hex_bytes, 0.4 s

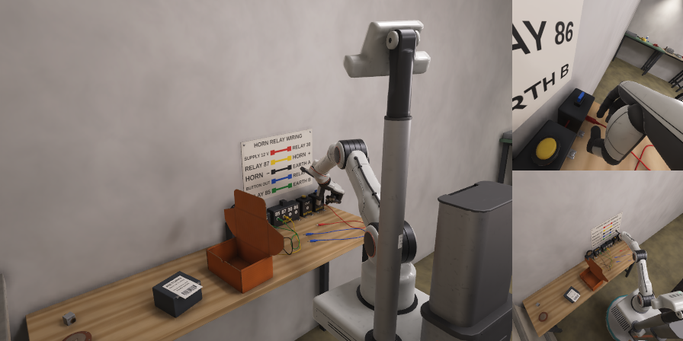R 323 722 1722, -16 97 19, 79 1 62, 10, tips 25 44 155, 25 90 157, 9 62 104, -14 58 90, -31 56 81. Base. Camera 761, -1 28 96, 100 5 0

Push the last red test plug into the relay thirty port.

7F27F57AD800800800EE97FD80E7FE8037EB8018008008008017F28228067FE822800800800
